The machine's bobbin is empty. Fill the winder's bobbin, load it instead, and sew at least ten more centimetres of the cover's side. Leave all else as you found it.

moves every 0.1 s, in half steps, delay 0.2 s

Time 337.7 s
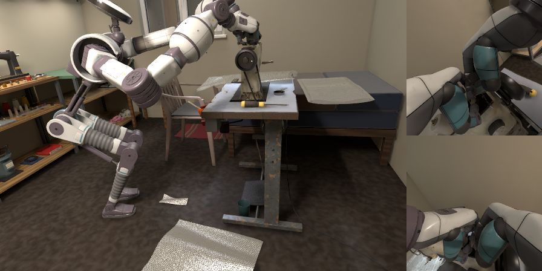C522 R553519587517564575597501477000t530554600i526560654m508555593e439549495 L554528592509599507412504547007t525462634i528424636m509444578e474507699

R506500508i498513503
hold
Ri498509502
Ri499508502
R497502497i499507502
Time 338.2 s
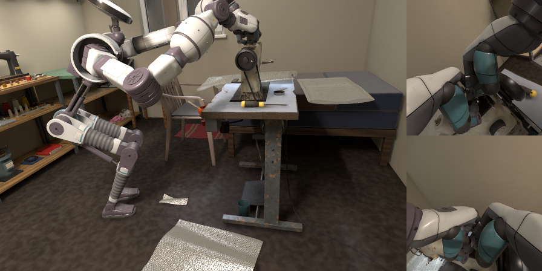C522 R553519588517564575597500478000t530555600i525564655m508555593e440549496 L554526592509599507412504547007t526461634i528424635m509444578e474506698

R488498489i499506501
R480500481i499506501 L500498500
R473506475i500499500
R469512476 Lt503487494i501513492
R471518475i501492498 Lt502492496i500509495m500500499
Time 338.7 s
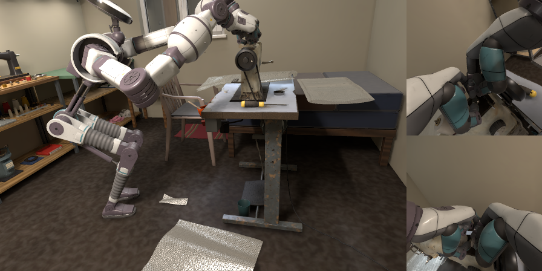C522 R550519585517564575597500477000t530555600i524569656m508555593e436549493 L554526592509599507412505547007t525461634i528425635m509444578e474506698

R480518481i501493498 Lt502495497i500506496
R490510489
Li501505497
Lm500500501
hold
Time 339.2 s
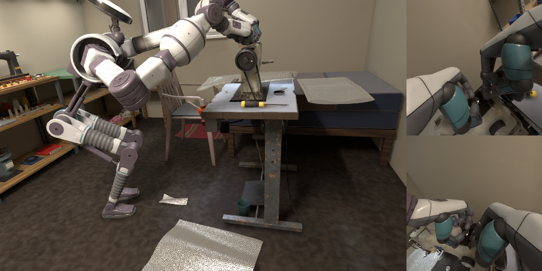C522 R545522581517564575597500477000t530555600i526561654m508555593e430549488 L554526592509599507412505547007t527462633i527425634m509444578e474506698

R500500500
L498500501
L498502501
hold
Lt500493498i501507497
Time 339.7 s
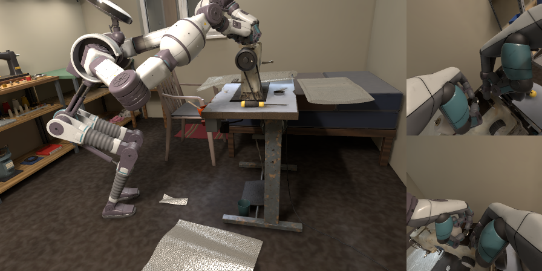C522 R545522581517564575597500477000t530555600i526561654m508555593e430549489 L554526592509599507412505547007t527462633i527424634m509444579e474506698

Lt500491497i501509496
Lt500489496i502510495
L500500502t501488495i502512495
Lt501494497i501506497
Lt501500500i500501500
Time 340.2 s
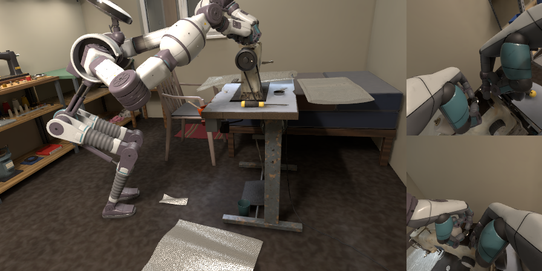C522 R545522581517564575597500477000t530555600i526561654m508555593e430549489 L554526592509599507412505547007t526461633i527424635m509444579e474506698

Lt500501500i500499500
Lt500502500
Li500499500
Lt500502500i500498500
Lt500505500i499495500m500500501
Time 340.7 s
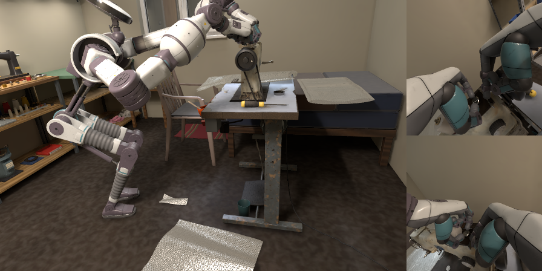C522 R545522581517564575597500477000t530555600i526561654m508555593e430549489 L554526592509599507412505547009t526463633i526423635m509444579e474506698

Lt499504500i499495500m500501506
Lt498502500m500500507
Li500498500m500500507
Lm500500505
Lm500500505
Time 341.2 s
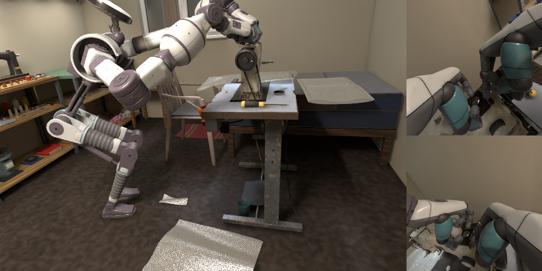C522 R545522581517564575597500477000t530555600i526561654m508555593e430549489 L554526592509599507412505547015t525467633i526418635m509444586e474506698

Lm499500506
Lm499500506
Lm499501506
Lm500502504
hold
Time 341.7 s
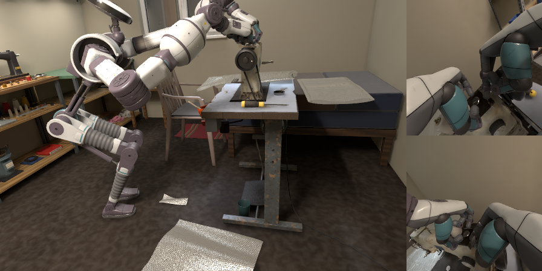C522 R545522581517564575597500477000t530555600i526561654m508555593e430549489 L554526592509599507412505547015t524467633i526417635m508445596e474506698

hold
R504502501 L500502500m500501501
R506504501 L500504500m500501500
R510506502 L500508500500502500500
R512508503 L502510499m501501499
R513510505 L502510499m501500498
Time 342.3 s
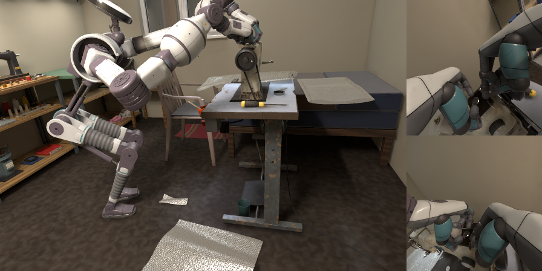C522 R546523581517564575597500477000t530555600i526561654m508555593e430550489 L554527592509599507412505547014t524467633i526417635m508447597e474507699

R513512505498500500500 L500508498
R511512507 L500508500m500498497
R511514507 L502508500502500500500
Ri499505502
R506512508500500502500i499506502
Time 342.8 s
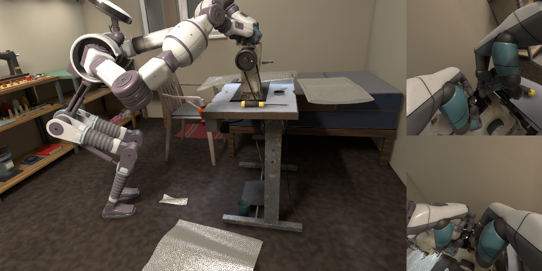C522 R548523581518564575597500477000t530554600i527554652m508555593e432550490 L554529592509599507412504548015t524467633i526417635m509446593e474508698

R506512508i499508503
Ri498509503
Ri498509503
Ri498511503
hold
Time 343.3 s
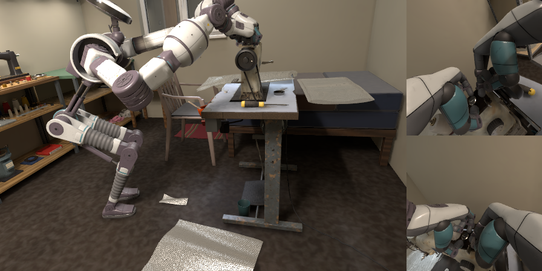C522 R548523581517564575597500477000t530553600i526557653m508555593e432550490 L554529592509599508412504548015t524467633i526417635m509446593e474508698

Ri498512504 L505504503
L507504504
Ri498511503
hold
Ri498512503
hold
Ri498512503 Lt500497500i500503500
Ri498513503 Lt500495500i500505500
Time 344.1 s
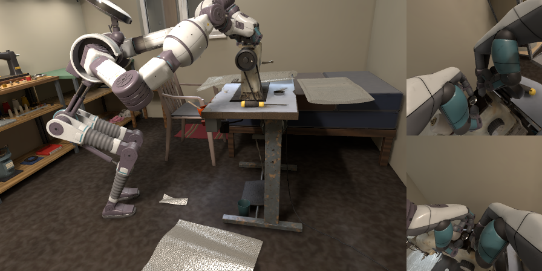C522 R548523581518564575597500477000t530554600i526558653m508555593e432550490 L554529592509599508412504548015t524467633i526417635m509446593e474508698

hold
Li501505500
Ri498513504 Lt500502499i500501499
Ri498514504 Lt500497498i501505498m500500497
Lt501492496i502508496m500501496
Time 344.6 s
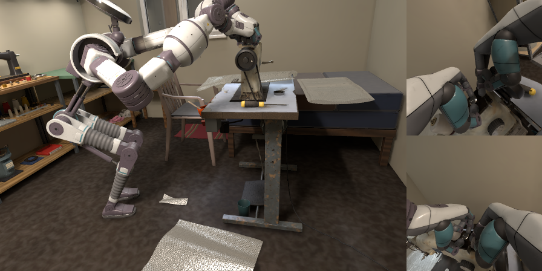C522 R548523581518564575597500477000t530554600i526558653m508555593e432550490 L554529592509599508412504548009t524464633i526422635m509446593e474508698

Ri498512503 Lt501490496i502509496m500501496
Lt501489496i501511496m500500496
Ri498514504 Li501511496m500500496
Lt502489496m500500496
Lt502488496i502512495m500500496
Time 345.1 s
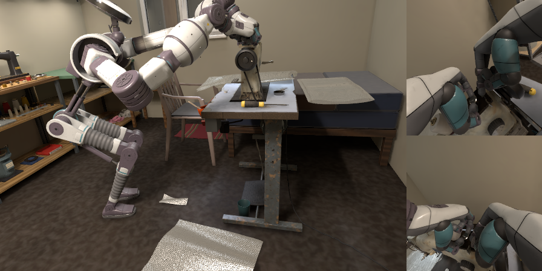C522 R548523581518564575597500477000t530554600i526559653m508555593e432550490 L554529592509599508412504548006t524461632i526424635m509446587e474508698

Lt502487495i502513494m500500496
Lt503486494i503514493m500500496
hold
Lm500499498
Li502515493
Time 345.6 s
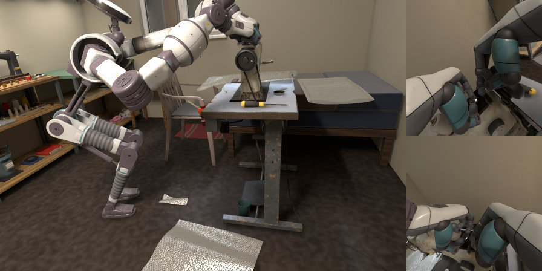C522 R548523581518564575597500477000t530554600i526559654m508555593e432550490 L554529592509599508412504548005t524461632i527424635m509446580e474508698

Lm500498498
hold
hold
R507518512i498514504
R509520514
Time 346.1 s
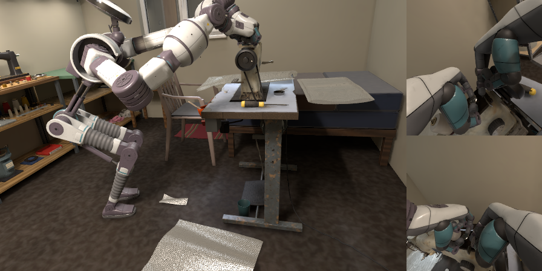C522 R548523581518564575597500477000t530554600i526559654m508555593e432550490 L554529592509599507412504548006t524461632i526424635m509444578e474508698

R510522519i498513503
R502502500500500500500 L504504501
hold
Ri498512503
Ri499507502 L502502500
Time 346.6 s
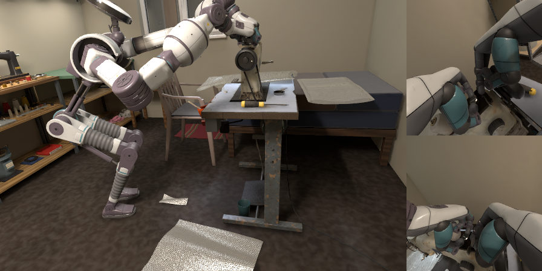C522 R549522581518564575597499477000t530555600i525567655m508555593e432550490 L555529592509599507412504548006t525461632i527425635m509444578e474508698

Ri499506502
Ri499505501
R504510507
R506512510
R502502500i500502500
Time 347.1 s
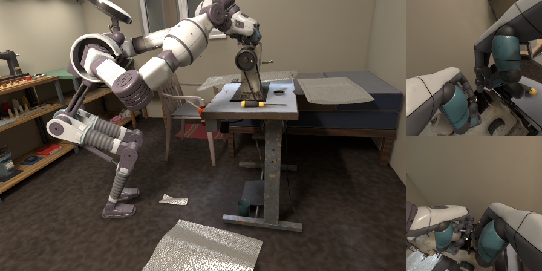C522 R549522581518564575597499477000t530555600i524568656m508555593e432550490 L555529592509599508412504548006t525461632i527425635m509444578e474508698

R500502500i500501500
Ri500500499
Ri500498499
Ri500498500
Ri500499500
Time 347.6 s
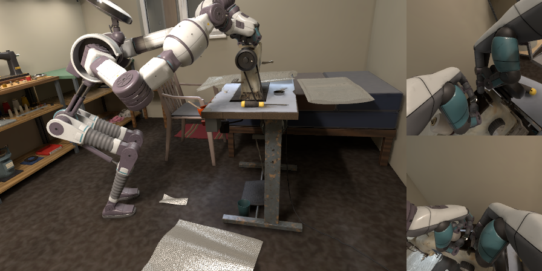C522 R549522581518564575597500477000t530555600i525562654m508555593e432550490 L555529592509599508412504548006t525461632i527425635m509444578e474508698

R500502498i500499500
R502504500i500498499
R503506505
R504508509
R500500500i500501501
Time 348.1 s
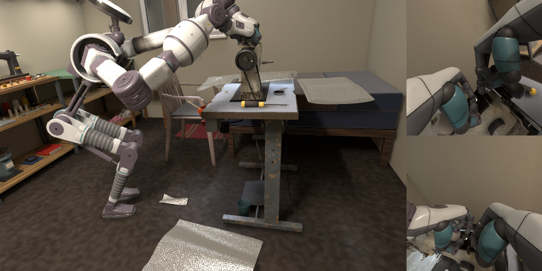C522 R549523581518564575597500477000t530554600i526559653m508555593e432550490 L555529592509599508412504548006t525461632i527425635m509444578e474508698

Ri500502501
Ri500501500
Ri500499500
hold
Ri500501500
Ri500499500
R501506504i500498499 Lt501486495i503514492
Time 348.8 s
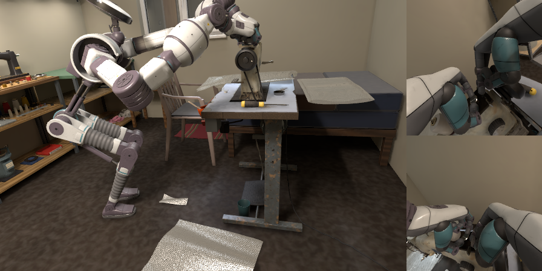C522 R549523581518564575597500477000t530555600i526560654m508555593e432550490 L555529592509599508412504548006t525461632i527425635m509444578e474508698

R504508507
R500500500i500497499
Ri500499500
hold
Ri500501500
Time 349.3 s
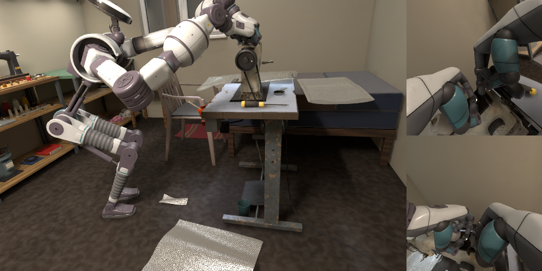C522 R549523581518564575597500477000t530555600i526557653m508555593e432550490 L555529592509599508412504548006t525461632i527425634m509444578e474508698

Ri500501500
hold
Ri500501501 Lt501488496i502512494
R500502498 L502502499t501495499i501505498
R499500496 L505502497t500501500i500501500
R499498496i500498499 L507502498i500499500
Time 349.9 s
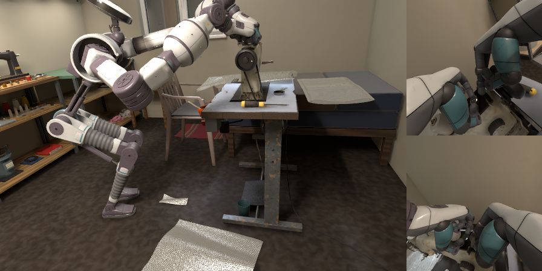C522 R549523581518564575597500477000t530554600i526560654m508555593e432550490 L555529592509599508412504547007t525461633i527425635m509444578e474508698

R499496496i500499500 L509502496i500500499
R499498496 L509502496
R499498494 L512502495i500501500
R499500494 Lt499497498
R501498494i500499500 Lt499495498
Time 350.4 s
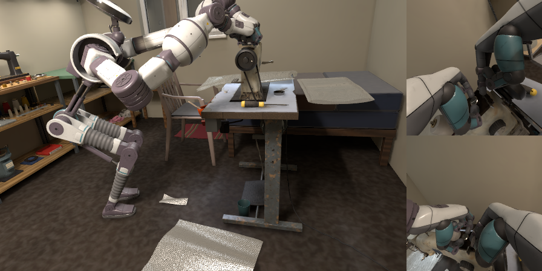C522 R548522580518564575597499477000t530555600i526560654m508555593e431550490 L555528592509599508412504548010t525465634i527424634m509444578e474508697

Lt499494497
R502502499
Lt500493496
Lt500492496
Lt500491496
hold
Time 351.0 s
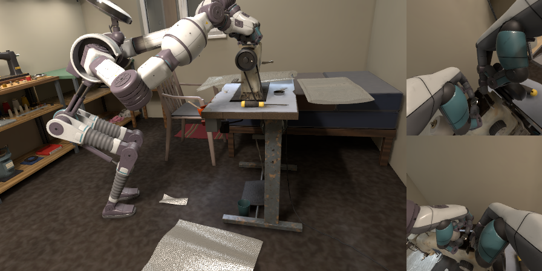C522 R548521579518564575597499477000t530554600i526560654m508555593e431550490 L556528592509599507412504548010t525465634i527425635m509444578e474508697

Lt500490496
R505504497 Lt500490495
R507506498 Lt500489495
hold
Lt500489495
Lt500488495
Lt500488494
Lt500487494
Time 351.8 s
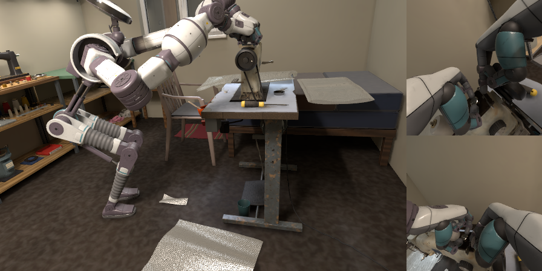C522 R548521579518564575597499477000t530554600i526560654m508555593e431550490 L555528592509599507412504548010t525465633i527425635m509444578e474508697

L512498493t501487494
L515492489t501487494
L515488489
L513488489t502486493
L509490488t503485492
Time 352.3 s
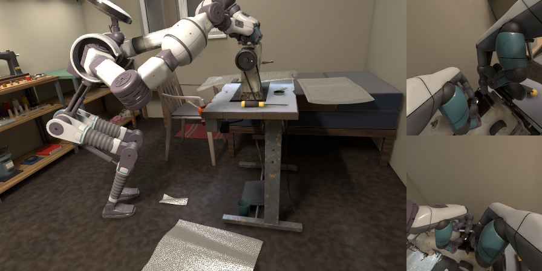C522 R548521580518564575597499477000t530554600i526560654m508555593e431550490 L556528592509599507412504548010t523465634i527425635m509444578e474508696

hold
Lt507484491
Lt509485492
hold
Lt510486492
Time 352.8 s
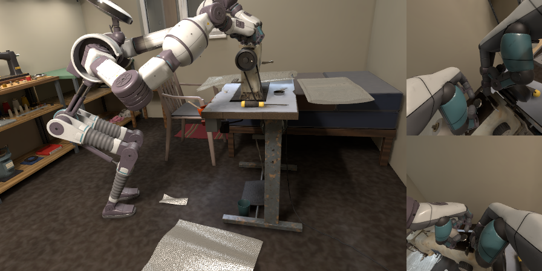C522 R549522579518564575597500477000t530554600i526560654m508555593e431550490 L558528592509599508412504548008t519463633i527425635m509443578e474507696

L495484486t511486491
L495478486t512486491
L495476485t513486491
Lt513485490m499501500
Lt513485490
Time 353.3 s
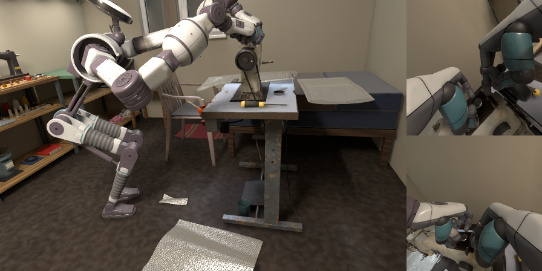C522 R549522579518564575597500477000t530554600i526560654m508555593e431550490 L558528592509599508413504548008t520463633i527425635m509443579e474507695

Lt513484489m499502499
Lt514484489
hold
L490472483t514484488
L490468483t515483488
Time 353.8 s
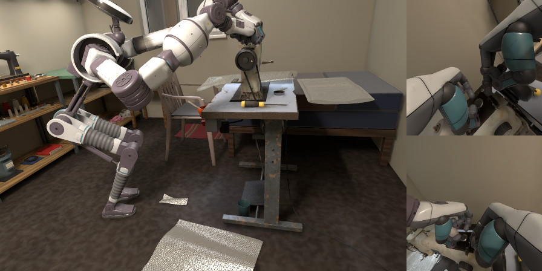C522 R549522579518564575597500477000t530554600i526560654m508555593e431550490 L559527593509599509413503549009t522463634i527425635m509443579e474507695

L490468483t515483487m500502498
R495496497
hold
hold
L486480482
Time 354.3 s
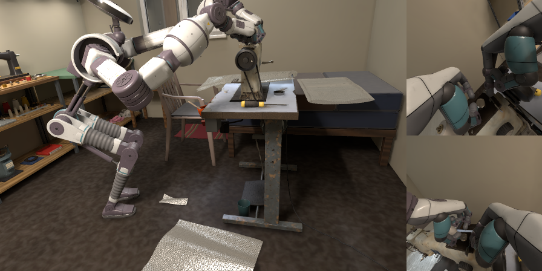C522 R549522579518564575597500477000t530554600i526560654m508555593e431550490 L559526593508599509413503549006t525460632i527425635m509444579e474506694

L487488487t512487490m500502497
L488496491t513487490
L491502496
L490508498t513489492
L490510498t513490493
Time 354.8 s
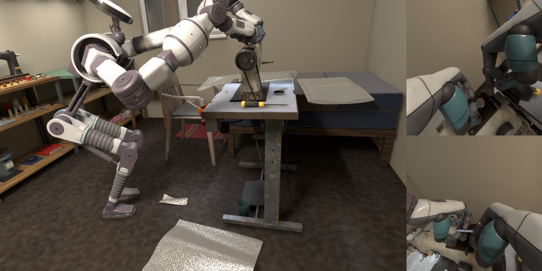C522 R549522579518564575597500477000t530554600i526560654m508555593e431550489 L559527593508599509413502550005t525459630i527425635m509443577e474506695

L490510500t513491494m499504499
Lt513491495
Lt513492496
Lt513492497m499505500
Lt513493498
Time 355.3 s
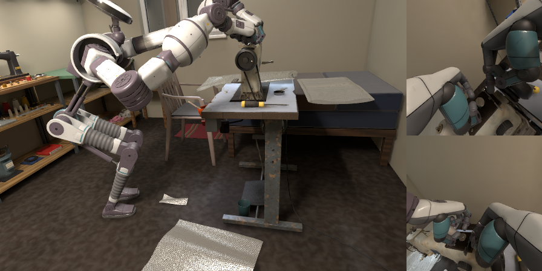C522 R549522578518564575597500477000t530554600i526560654m508555593e431550489 L559527593507599511413500550004t526458629i527425635m509442577e474506694

L492510500t513494499
L494508501m498505500
L500504502t513495500
L501502502m498506500
Lt513495500
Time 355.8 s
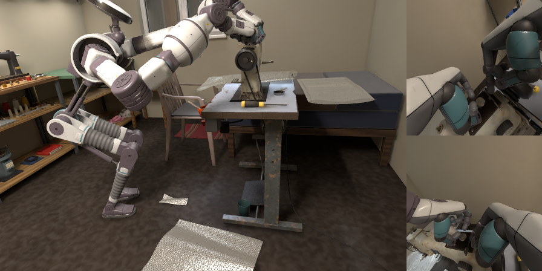C522 R549522579518564575597500477000t530554600i526560654m508555593e431550490 L559527593506599512413500550004t526459630i527425635m509443577e474506693

Lt512495499
Lt512495499
Lm499503498
Lt510496500m500503497
Lt508498501
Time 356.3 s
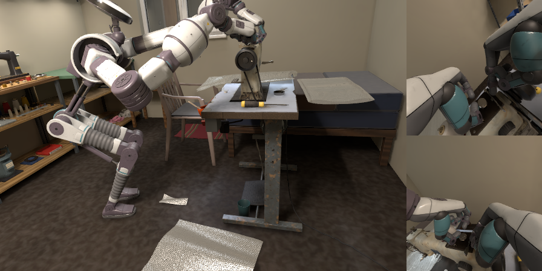C522 R549522579518564575597500477000t530554600i526560654m508555593e431550490 L560526594506599511413500549005t528460631i527425635m508445579e474506693

L498504501t507502503
L503498505t501504503
L503498505t499505503m500502497
Lt497505502
Lt496504501m500500498
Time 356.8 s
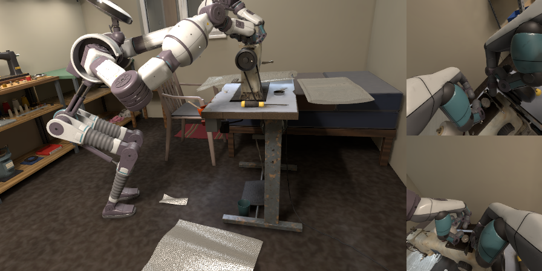C522 R548522579518564575597500477000t530554600i526560654m508555593e431550490 L561526593507599509412502548002t534458632i527425635m509446578e474506693

Lt495504501m501500498
Lt493502501m501499498
L501496506t495499500
L503492503t497498499m500500499
L502486500m499500500e497488503
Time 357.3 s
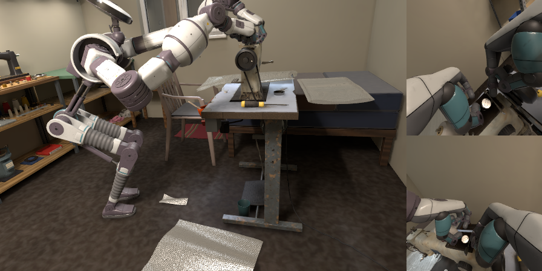C522 R549522579518564575597500477000t530554600i526560654m508555593e431550490 L561526593508599509412503548007t527463634i527425635m510445576e474507694

L500478500t498498499
L492476498m500500501
L484478496t497498499m500500501
L479486495t498499499
L474494498t500500499m500499501
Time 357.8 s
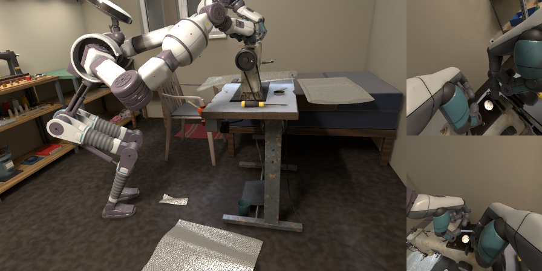C522 R548522579518564575597500477000t530554600i526560654m508555593e431550490 L560522592508599508412504548005t525460633i527425635m509444577e473504693

L478500499t501501500i500498500m500501506
Lt501501501m500501507
Lt500501501m500500507
Lm500500508
Lm500500507
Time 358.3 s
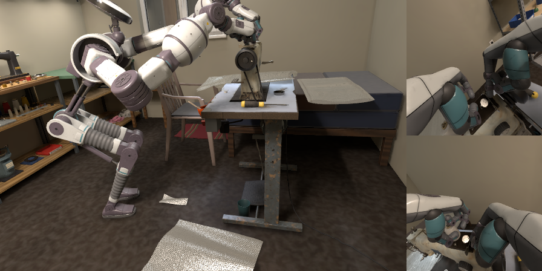C522 R548522579518564575597500477000t530554600i526560654m508555593e431550490 L556521592509599508412504548006t525461632i527423635m509445584e473504696

Lm500501505
Lm500500503
L498498500
L497496497
hold
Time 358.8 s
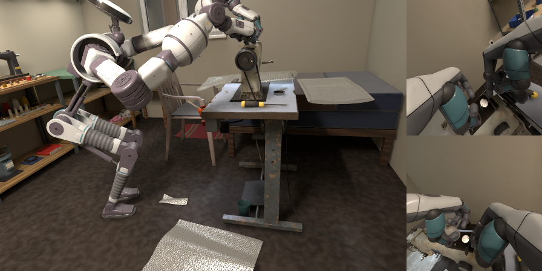C522 R548522579518564575597500477000t530554600i526560654m508555593e431550490 L556521592509599508412504548007t524461633i527423635m509446593e473504695

hold
hold
R497496495 L500502500499502498500t500502500i499497500
R493492488 L496504499495506495500t500505500i499494500
R491486479 L495504497494508490500
R487484476 L493504496493510488500
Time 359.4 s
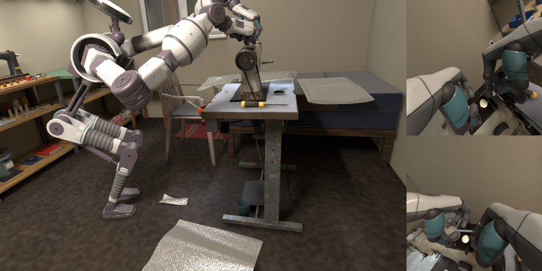C522 R548521578518564575597500477000t530554600i526560654m508555593e430549489 L555521591510599506413506549010t524463633i526420635m509445593e474504697

R486482472500500502500 L493506496491512487500
R486482472 L493508496491512487500
R488482472 L493506496491512487500
R488482474 L491506494491512487500
R489484477 L493506496492510490500
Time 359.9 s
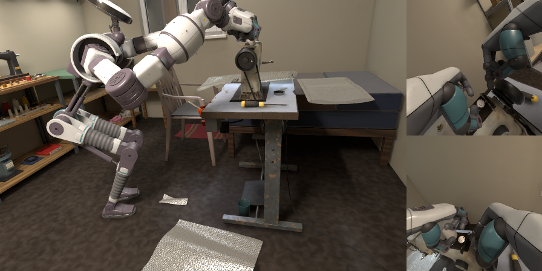C522 R545517572518564575597500477000t530554600i526560654m508555593e427547486 L554522590521598499419518556014t524466633i526417635m509445593e474510705

R492488482 L495504497494506492500e499512520
R494494490 L497502497497504495500
hold
R500500500
hold
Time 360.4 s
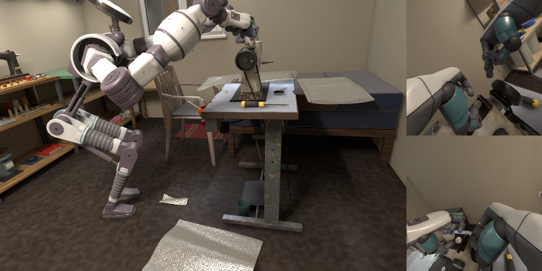C522 R542514568517564575597500477000t530554600i526560654m508555593e425546485 L553523589527596492424527560014t524466633i526417635m509445593e474513709

hold
hold
hold
R498498501
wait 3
L500502500
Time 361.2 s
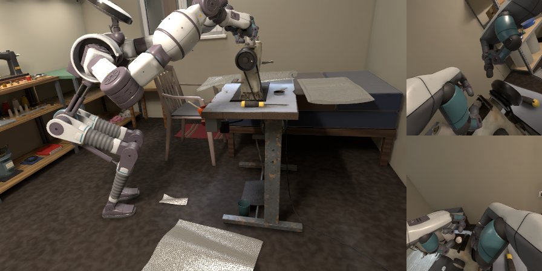C522 R542514568517564575597500477000t530554600i526560654m508555593e425546485 L553523589527596492424526560014t524466633i526417635m509445593e474513709

L502506500
L502512500
L502514500498500500500
R500500500 L500512500
L500512502
L500510500
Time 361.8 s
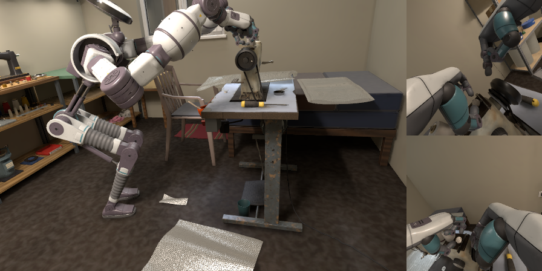C522 R542514568517564575597500477000t530554600i526560654m508555593e425546485 L553525589527596491424527560014t524466633i526417635m509445593e474515710

L500506500
hold
hold
hold
L497502497
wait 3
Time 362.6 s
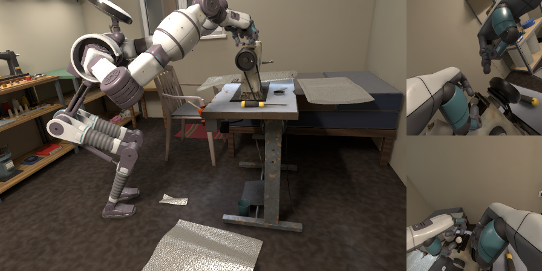C522 R542514568517564575597500477000t530554600i526560654m508555593e425546485 L552527589528596491424527559014t524466633i526417635m509445593e474516710

Lt500498500i500502500
Lt500495500i501504500
hold
Li500504500
Lt500501501i500504501
L500502500t500503500i499500500
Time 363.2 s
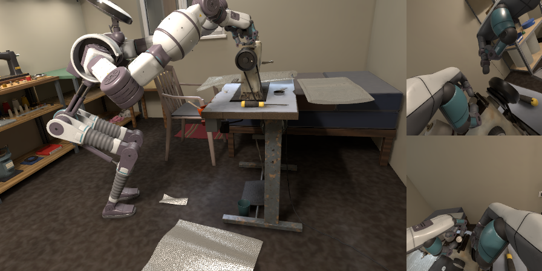C522 R542514568517564575597500477000t530554600i526560654m508555593e425546485 L552527589528596491424527559008t524462633i526421635m509445593e474516710

Lt500501499i500501499m500500499
L500502500t500497498i500503498m500501496
hold
Lt501495499i501505499m500500496
Lm500500496
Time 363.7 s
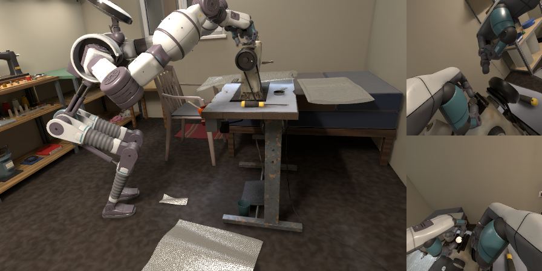C522 R542514568517564575597500477000t530554600i526560654m508555593e425546485 L552527588527596491424527559008t524463632i526423634m509446590e474516710

Lm500500496
Lt500494498i500505498m500500496
Lm500500496
Lm500500496
hold
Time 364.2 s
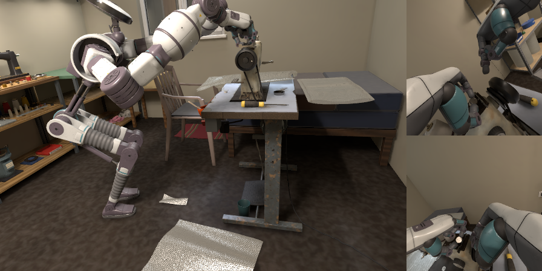C522 R542514568517564575597500477000t530554600i526560654m508555593e425546485 L552527588528596491424527559007t524462633i526424635m509446583e474516710

Lm500499497
hold
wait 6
L498498500
L498492500
L497486497
